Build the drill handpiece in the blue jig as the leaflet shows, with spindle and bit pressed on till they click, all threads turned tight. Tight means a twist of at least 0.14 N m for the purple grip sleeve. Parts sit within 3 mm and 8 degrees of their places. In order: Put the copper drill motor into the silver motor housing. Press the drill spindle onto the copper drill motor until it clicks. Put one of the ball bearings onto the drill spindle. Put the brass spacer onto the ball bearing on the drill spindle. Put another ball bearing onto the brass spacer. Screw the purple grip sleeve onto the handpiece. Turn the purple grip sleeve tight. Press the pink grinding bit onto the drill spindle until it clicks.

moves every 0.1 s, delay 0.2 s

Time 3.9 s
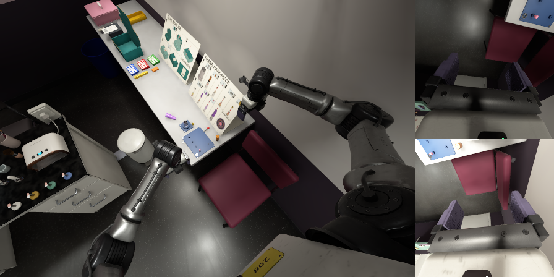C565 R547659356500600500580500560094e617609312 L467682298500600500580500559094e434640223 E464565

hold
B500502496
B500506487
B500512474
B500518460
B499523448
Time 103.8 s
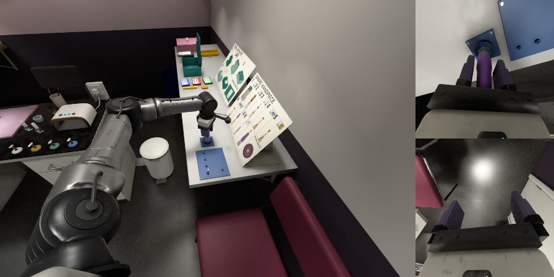C546 R614665165500600500543500410094e558616105 L501651406500600500479500402039e432590364 E565546

L500500500500441500500
L500500501500441500500
L500500500500441500500
L500500500500441500500e499497500
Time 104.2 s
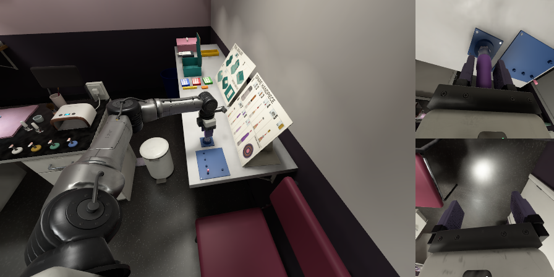C546 R614665165500600500543500410094e558616105 L501651406500600500558500419039e432591364 E565546

L500500500500441500500
L500499500500441500500
L500500500500441500500
L500500500501441500500
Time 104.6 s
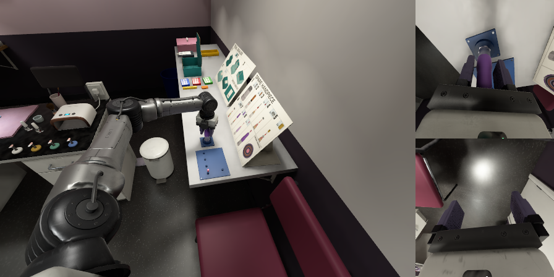C546 R614665165500600500543500410094e558616105 L501651406500600499599500488039e432590364 E565546

L500500500500441501500
L500500500500441501500
L500500500500441500500
L500500500501441500500
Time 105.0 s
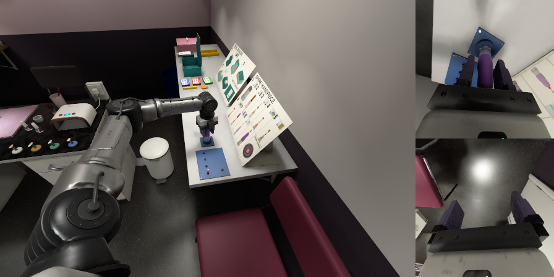C546 R614665165500600500543500410094e558616105 L501651406499600499575501566039e432591364 E565546

L499500500500445500500
L500500500500464500500
L500500500500485500500
hold
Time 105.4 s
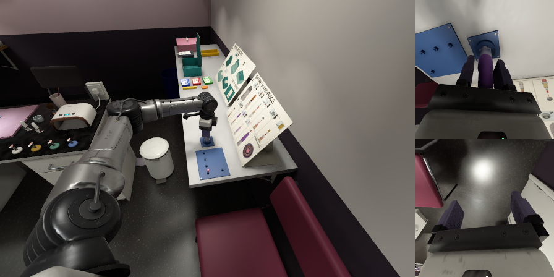C546 R614665165500600500543500410094e558616105 L500651406500600499514501599039e432591364 E565546

hold
L500500500500501500461
hold
L500500500500500500500
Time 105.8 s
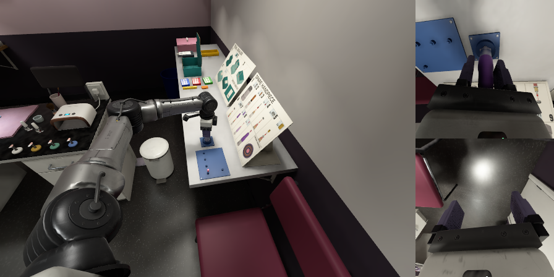C546 R614665165500600500543500410094e558616105 L501651406500600500512500599039e432592364 E565546

hold
hold
hold
hold
